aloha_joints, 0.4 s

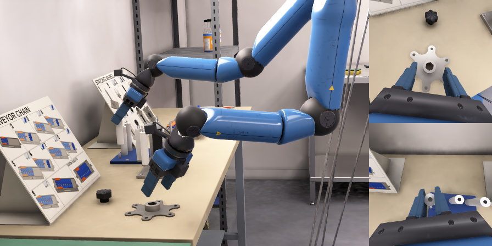R joints 2 36 60 12 -59 160, 781 -198 153, 61 16 -78, 26 -97 0, 22. L joints 22 0 99 29 -78 126, 524 283 70, 50 -30 -81, -51 -86 0, 61. Torso joints 796. Base. Camera 145 1692 517, 20 -96 -19, -98 -20 -5
[0.387, 0.005, 1.726, 0.501, -1.354, 2.202, 0.64, 0.033, 0.633, 1.047, 0.212, -1.028, 2.801, 0.23, 0.796, 0.000, 0.000, 0.000]

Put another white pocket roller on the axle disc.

[0.387, 0.005, 1.725, 0.501, -1.354, 2.202, 0.64, -0.022, 0.528, 1.451, 0.217, -1.329, 2.818, 0.11, 0.796, 0.000, 0.000, 0.000]
